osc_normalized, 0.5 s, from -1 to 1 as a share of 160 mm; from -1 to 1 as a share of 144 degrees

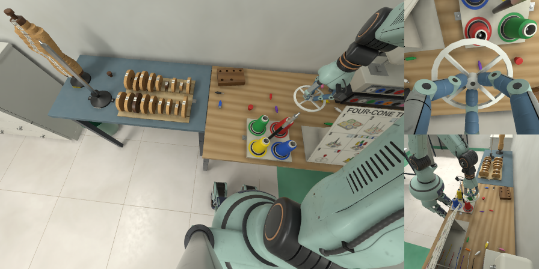R 429 -166 246, 0 -1 -100, 59 81 0, 15, tips 0 -15 146, 16 9 146, -12 7 146. Base. Camera 29 216 740, 36 4 -93, 11 -99 0

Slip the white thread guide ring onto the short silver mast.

[-0.427, 0.330, 0.466, 0.002, -0.002, 0.052, 1.00, 0.000, 0.000, 0.000, 0.000, 0.000, 0.000, 0.000, 0.000, 0.000, 0.000, 0.000, 0.000]
